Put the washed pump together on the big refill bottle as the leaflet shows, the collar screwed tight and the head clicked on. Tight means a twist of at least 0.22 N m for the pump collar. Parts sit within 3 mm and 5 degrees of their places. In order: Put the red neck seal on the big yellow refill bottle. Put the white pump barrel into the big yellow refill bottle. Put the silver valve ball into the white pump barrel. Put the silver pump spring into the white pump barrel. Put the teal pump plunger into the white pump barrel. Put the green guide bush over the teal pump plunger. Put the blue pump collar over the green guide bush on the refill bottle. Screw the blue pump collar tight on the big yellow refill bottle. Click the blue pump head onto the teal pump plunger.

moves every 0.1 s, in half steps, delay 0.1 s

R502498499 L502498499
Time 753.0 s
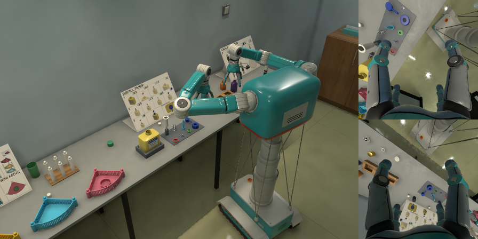C537 R579764702501600501416501446126t500427623i572500623m500572623r428500623e634740737 L530775657500600500584500554126t500573623i573500623m500427623r427500623e497744596

R502492499 L502492499
R501476497e502478499 L501476497e500482500
R501460497e502460499 L501460497e501462497
R501450497e501452497 L501450497e502456499
R502444499e501452497 L502444499e501454502
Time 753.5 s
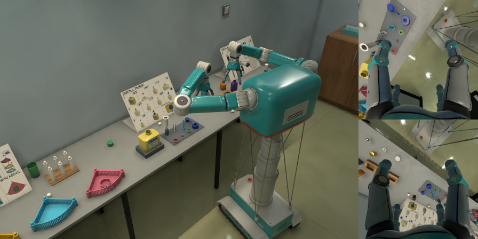C537 R580757702500600501416501446126t500427623i572500623m500572623r428500623e634733736 L530768657500600500584500554126t500573623i573500623m500427623r427500623e497737597

R500446500e501454497 L500448500e501454502
R500454500e501456497 L500454500e500458500
R501466497e503464501 L501464497e501464497
R501480497e503478501 L501480497e501476497
Re500496500 Le502492499
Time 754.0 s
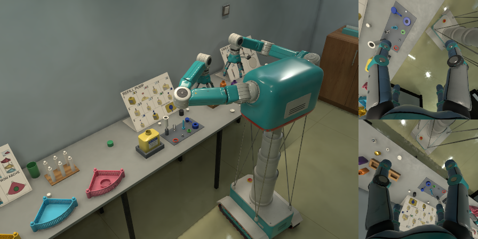C537 R579747702500600501416501446126t500427623i572500623m500572623r428500623e635722736 L530758657500600500584500554126t500573623i573500623m500427623r427500623e498727596

hold
hold
R502496499
L502494499
B506500506
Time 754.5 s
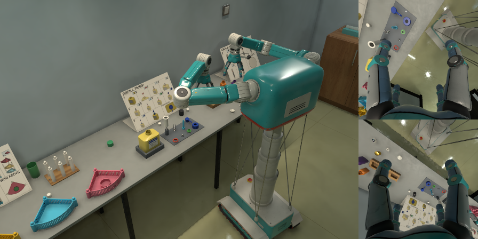C537 R579747702501600501416501446126t500427623i572500623m500572623r428500623e635723736 L530758657500600500584500554126t500573623i573500623m500427623r427500623e498727596

B520500519
B531501533
R492500506 B534501537
L499498498 B527501531
B512502510
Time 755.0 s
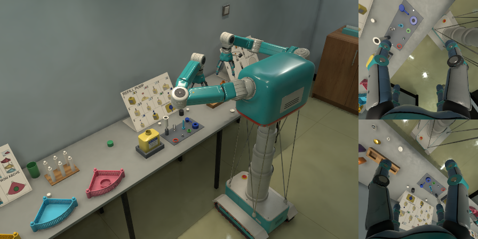C537 R564747708501600500422501437126t500427623i572500623m500572623r428500623e617723747 L520758658501600500577500563126t500573623i573500623m500427623r427500623e495727593

L508492492
L507494495
hold
R497500503
hold
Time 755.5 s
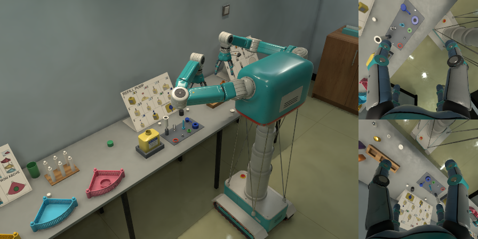C537 R565747709501600500422501438126t500427623i572500623m500572623r428500623e617723747 L520758659500600500578500563126t500573623i573500623m500427623r427500623e494727595

hold
hold
hold
hold
L488524497t500497500i498500500m500502500r502500500e506490478 B500500500
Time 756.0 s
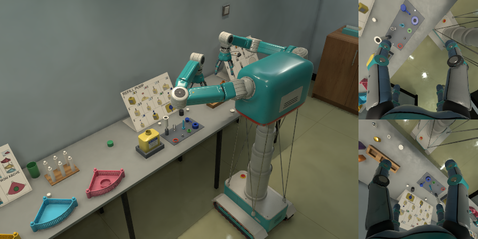C537 R565747708501600501422501438126t500427623i572500623m500572623r428500623e617723747 L520758659500600500578500562126t500573623i573500623m500427623r427500623e494727595

L474554492t500493502i490500503m500510503r510500503e509492461
L463574490t500497500i497500500m500503500r503500500
L458584490t500493499i493500499m500507499r507500499
L457588491t500495501i497500501m500503501r503500501
L457588491t500490502i484500503m500516503r516500503
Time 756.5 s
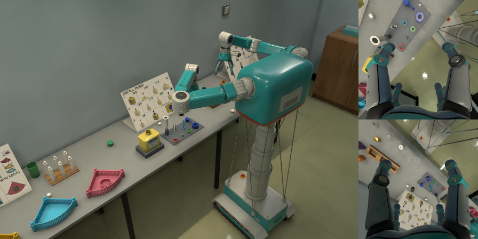C537 R565747708500600501422501438126t500427623i572500623m500572623r428500623e617723747 L510779657501600500578499562115t500564624i564500624m500436624r436500624e497730586

L457586491501500502500t500497499i496500499m500504499r504500499
L457588491t500493498i494500498m500506498r506500498
L458588490t500494498i497500497m500503497r503500497
L458588490t500493500i492500499m500508499r508500499
L457588491t500493500i491500499m500509499r509500499
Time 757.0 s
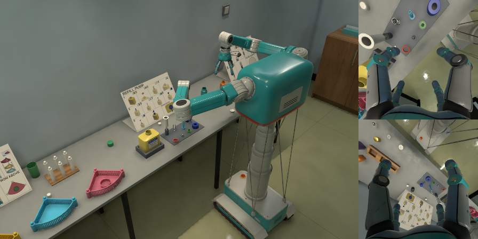C537 R565747708500600501422501438126t500427623i572500623m500572623r428500623e617723747 L499804655501600500578499562093t500553623i553500623m500447623r447500623e499740583

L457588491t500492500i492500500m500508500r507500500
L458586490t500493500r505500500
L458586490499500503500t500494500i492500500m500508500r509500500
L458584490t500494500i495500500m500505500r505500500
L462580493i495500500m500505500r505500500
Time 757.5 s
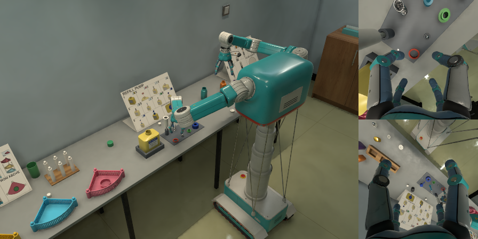C537 R565747708500600501422501438126t500427623i572500623m500572623r428500623e617723747 L485832653500600499578500563070t500542623i542500623m500458623r458500623e501753586

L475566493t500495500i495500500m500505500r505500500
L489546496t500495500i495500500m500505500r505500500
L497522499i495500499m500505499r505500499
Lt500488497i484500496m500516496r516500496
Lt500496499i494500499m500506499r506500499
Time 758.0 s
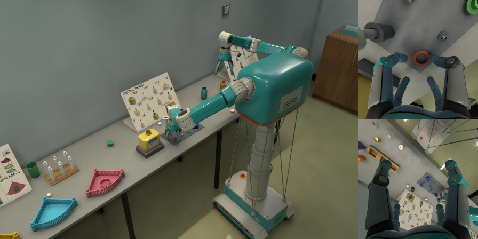C537 R565747708500600501422501438126t500427623i572500623m500572623r428500623e617723747 L483841652500600500578500563054t500534623i533500622m500467622r467500622e503759589

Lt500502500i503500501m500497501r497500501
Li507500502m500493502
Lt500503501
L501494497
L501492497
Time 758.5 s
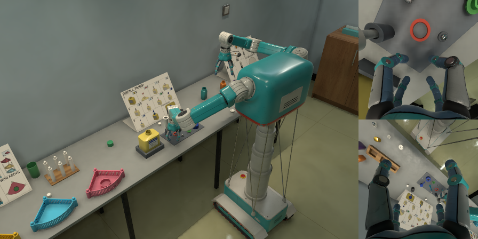C537 R565747708500600501422501438126t500427623i572500623m500572623r428500623e617723747 L483841652500600500578500563057t500536623i535500623m500465623r465500623e503758588

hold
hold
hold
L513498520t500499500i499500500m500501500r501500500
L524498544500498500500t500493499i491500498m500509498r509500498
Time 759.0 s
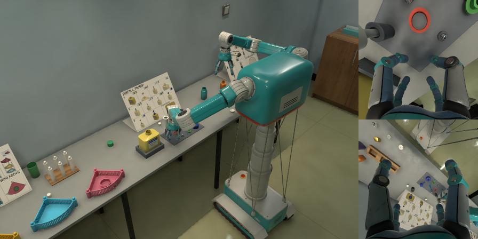C537 R565747708500600501422501438126t500427623i572500623m500572623r428500623e617723747 L484841654500600500578500563057t500535623i535500623m500465623r464500623e503759589

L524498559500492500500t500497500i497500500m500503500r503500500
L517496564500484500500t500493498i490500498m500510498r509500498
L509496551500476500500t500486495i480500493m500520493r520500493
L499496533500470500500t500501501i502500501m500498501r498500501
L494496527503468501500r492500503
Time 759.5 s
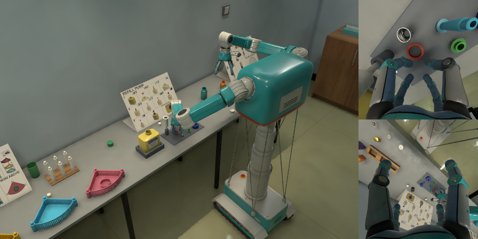C537 R565747708500600501422501438126t500427623i572500623m500572623r428500623e617723747 L488841668500600499566500575030t500523620i520500619m500480619r480500619e503765601

L493496523503468501500
L493498518500466500500
L493496518500470500500
L497496512500482500500
hold
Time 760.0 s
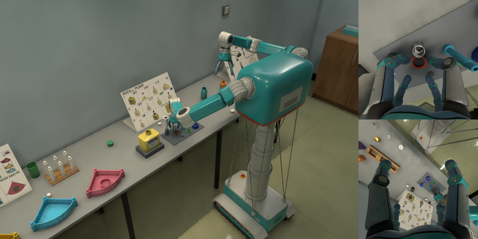C537 R565747708500600501422501438126t500427623i572500623m500572623r428500623e617723747 L486841673500600500543500590049t500531623i531500623m500469623r469500623e503767606

hold
hold
L501498497
L501502497
L502506499
L502506499
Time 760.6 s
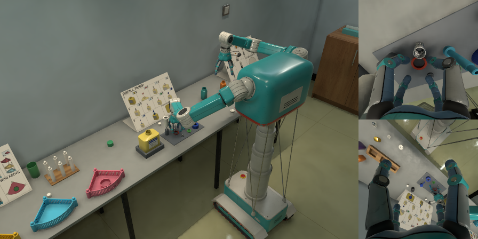C537 R565747708500600501422501438126t500427623i572500623m500572623r428500623e617723747 L486843673501600500543500590049t500531623i531500623m500469623r468500623e504767606

L500506500
L499506498
L501506497501500502500
L501506497
L502506499
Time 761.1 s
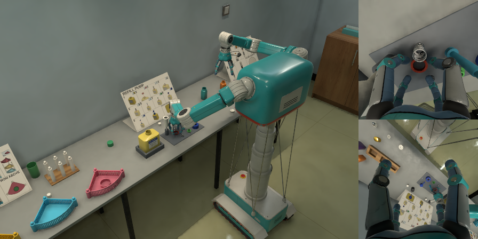C537 R565747708500600501422501438126t500427623i572500623m500572623r428500623e617723747 L486845673500600500543500590049t500531623i531500623m500469623r468500623e504768606

L502504499
L502504499
L500504500
L500504500
L500504500
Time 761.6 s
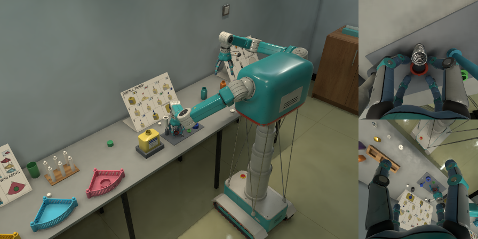C537 R565747708500600501422501438126t500427623i572500623m500572623r428500623e617723747 L486847673500600500543500590049t500531623i531500623m500469623r468500623e505769607

L502504499
L501504497
L501498497
hold
hold
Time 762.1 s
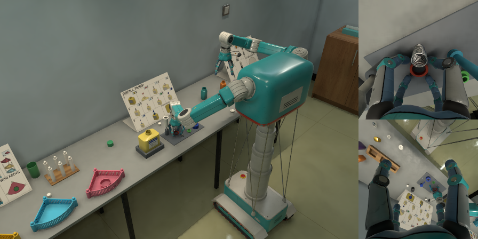C537 R565747708500600501422501438126t500427623i572500623m500572623r428500623e617723747 L486848673500600500543500590049t500531623i531500623m500469623r468500623e505770607

hold
Lr501500500
hold
hold
hold
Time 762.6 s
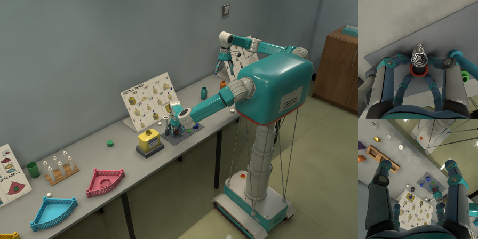C537 R565747708500600501422501438126t500427623i572500623m500572623r428500623e617723747 L486848673500600500543500590049t500531623i531500623m500469623r469500623e505770607

L499500498t500493500i493500500m500507500r506500500
Lt500497500i498500500m500502500r502500500
Lt500494498i493500498m500507498r507500498
L501500497t500494498i493500498m500507498r508500498
hold
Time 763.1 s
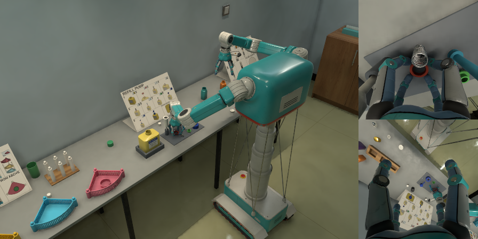C537 R565747708500600501422501438126t500427623i572500623m500572623r428500623e617723747 L486848673500600500543500590037t500525622i525500622m500475622r475500622e505770607

Lt500497500r504500499
Li496500499
hold
Lm500504499
L501492497
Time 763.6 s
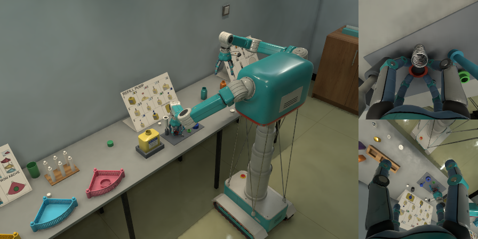C537 R565747708500600501422501438126t500427623i572500623m500572623r428500623e617723747 L486848673500600500543500590035t500524622i524500622m500476622r476500622e505770607

L503476497
L510460487500502500500t500498499
L522458466500508500500m500503499
L526456445500512500500
L515446435500512500500
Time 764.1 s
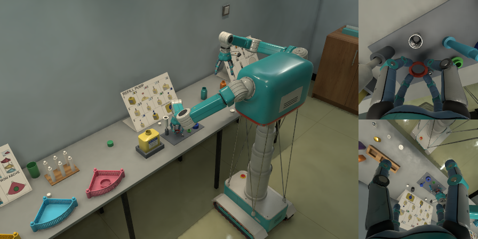C537 R565747708501600501422501438126t500427623i572500623m500572623r428500623e617723747 L490839666500600500548500588035t500525622i524500622m500476622r476500622e503764598

L494434435499508498500
L464426444499504498500
L445424450
L436424454
L430426454500500500500
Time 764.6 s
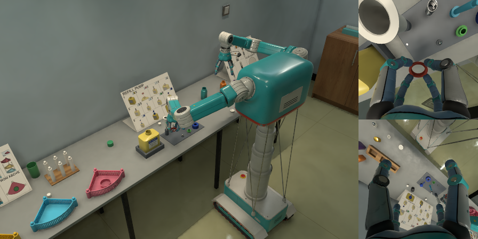C537 R565747708500600501422501438126t500427623i572500623m500572623r428500623e617723747 L479821651500600500551500586035t500525622i524500622m500476622r476500622e500748584

L424432455
L418442457
L412450458
L411460460
L412470462
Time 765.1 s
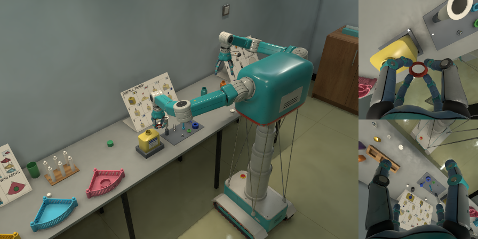C537 R565747708500600501422501438126t500427623i572500623m500572623r428500623e617723747 L455807639500600499551500586035t500525622i524500622m500476622r476500622e499739583

L427486468
L456510480
L481520491501500502500
L494512496
hold
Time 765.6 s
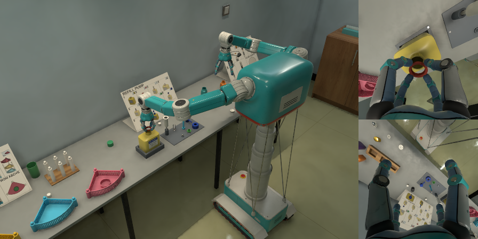C537 R565747708500600501422501438126t500427623i572500623m500572623r428500623e617723747 L444809635500600500551500586035t500525622i524500622m500476622r476500622e498741588

hold
hold
L498504501
L496512502
L498512501
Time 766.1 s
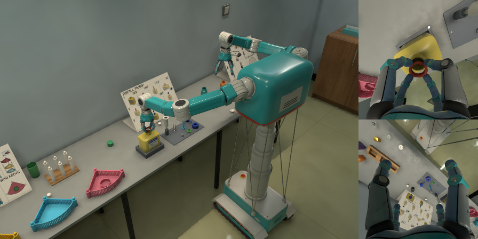C537 R565747708500600501422501438126t500427623i572500623m500572623r428500623e617723747 L443810635500600500551500586035t500525622i524500622m500476622r476500622e498742589

L500508500
L502506499
L501504497
L499502498
L500502500
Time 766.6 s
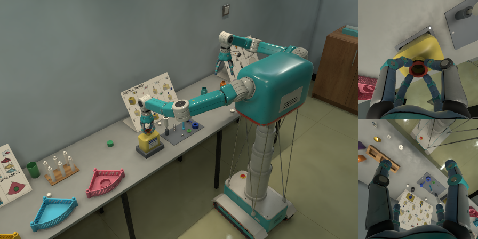C537 R565747708500600501422501438126t500427623i572500623m500572623r428500623e617723747 L443813635500600500551500586035t500525622i524500622m500476622r476500622e498743589

L502500499
Lt500497499
hold
hold
Lt500499500i498500500m500502500r502500500
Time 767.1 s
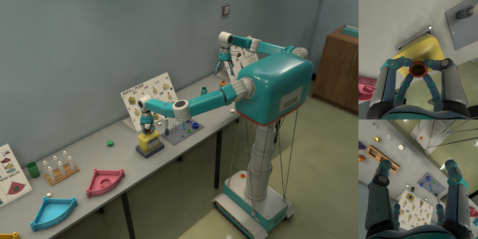C537 R565747708500600501422501438126t500427623i572500623m500572623r428500623e617723747 L443813635500600500551500586035t500524622i524500622m500476622r476500622e498744589

L500498500t500501500i499500500m500501500r501500500
Lt500502500i501500500m500499500r499500500
L502498499t500503500i503500500m500497500r497500500
Lt500504500i504500500m500496500r496500500
Lt500506500i506500500m500494500r494500500
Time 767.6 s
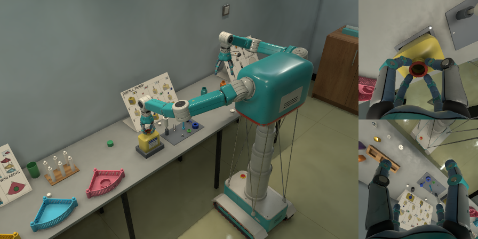C537 R565747708500600501422501438126t500427623i572500623m500572623r428500623e617723747 L443814635500600500551500586043t500529623i528500623m500473622r472500622e498744589

Li506500500m500494500r494500500
hold
Lt500502501m500497501r497500501
L501494497
L501478497
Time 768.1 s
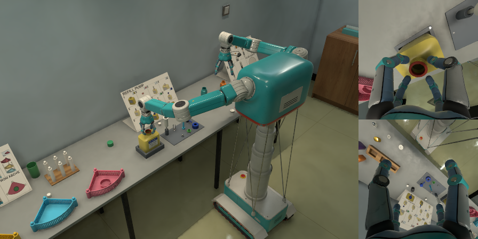C537 R565747708500600501422501438126t500427623i572500623m500572623r428500623e617723747 L443813635500600500551500586053t500534623i533500623m500467623r467500623e498744589

L503464501i501500501
L512464517
L525474533m500499500
L539484550
L549490568
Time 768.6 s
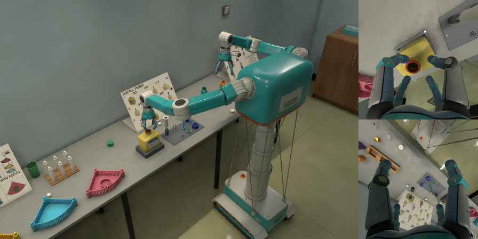C537 R565747708501600501422501438126t500427623i572500623m500572623r428500623e617723747 L448807642500600500551500586054t500534624i534500624m500466623r466500623e497741589

L555494576e496518526
L558494577t500501500i501500500r499500500e496522530
L557492576
L556494574
L549496568
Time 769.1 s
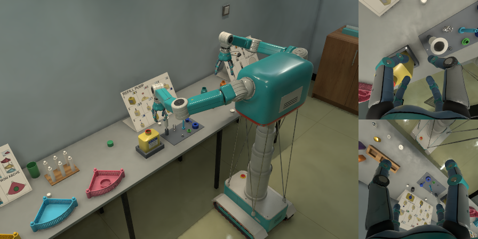C537 R565747708500600501422501438126t500427623i572500623m500572623r428500623e617723747 L465806665499600500551500586055t500535624i535500624m500466623r466500623e496746598

L542500556
L525510533
L509518511
L504514500
L502502499
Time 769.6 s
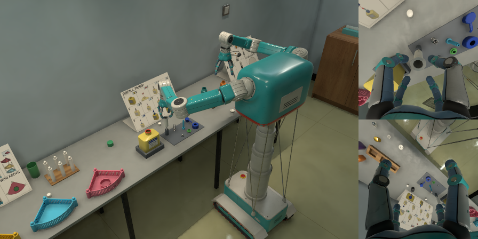C537 R565747708500600501422501438126t500427623i572500623m500572623r428500623e617723747 L470809671500600500551500586055t500535624i535500624m500466623r466500623e496749603

hold
hold
L499512498t500498500i498500500m500502500r501500500
L499528498t500495498i493500498m500507498r507500498
L502534499t500497500i497500500m500502500r503500500
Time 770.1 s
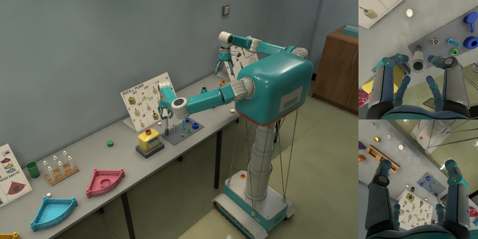C537 R565747708500600501422501438126t500427623i572500623m500572623r428500623e617723747 L470814671500600500551500586049t500531623i531500623m500469623r469500622e496751604

L500528500t500496499i495500499m500505499r505500499
L499516498t500501501i501500501m500498501r499500501
L501504497
Li502500500
Lt500496500i495500500m500504500r504500500
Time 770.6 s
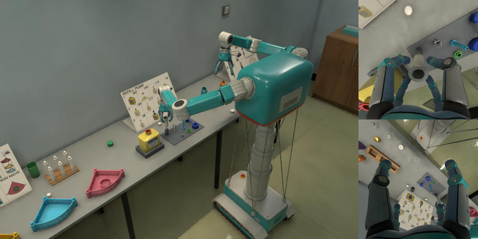C537 R565747708500600501422501438126t500427623i572500623m500572623r428500623e617723747 L470817671500600500551500586050t500532623i531500623m500469623r469500623e497753605

Lt500487500i487500500m500512500r512500500
Lt500487500m500513500r512500500
Lr509500500
Lt500495498i493500497m500507497r507500497
Lt500497500i496500500m500504500r504500500
